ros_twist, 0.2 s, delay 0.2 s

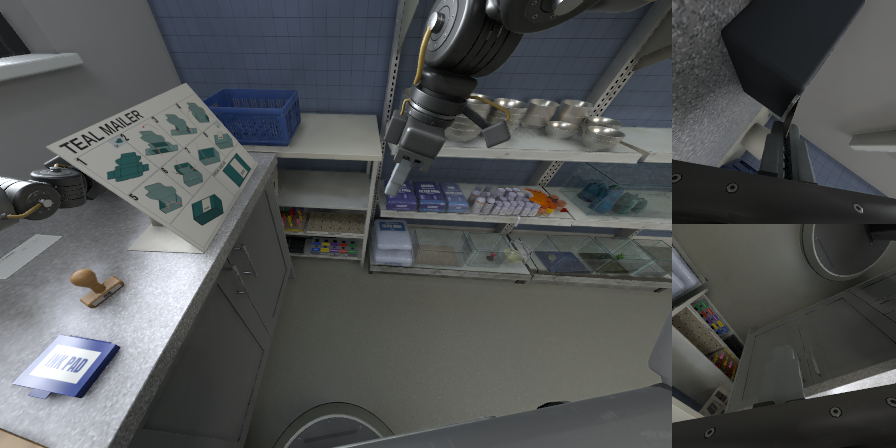R 434 -153 203, 9 19 -98, -91 42 0, 0. L 816 611 85, 91 35 -24, 9 40 91, 4. Base. Head -8 44. Camera 131 -11 425, 71 -10 -70, -14 -99 0

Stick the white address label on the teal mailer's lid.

right_twist: {linear: {x: 0.000, y: 0.000, z: 0.000}, angular: {x: 0.00, y: 0.00, z: 0.00}}
right_gripper: {position: 0.000}
left_twist: {linear: {x: 0.000, y: 0.000, z: 0.000}, angular: {x: 0.00, y: 0.00, z: 0.00}}
left_gripper: {position: 0.001}
cmd_vel: {linear: {x: 0.000, y: 0.000}, angular: {z: 0.00}}
head: {pan: 0.00, tilt: 0.00}
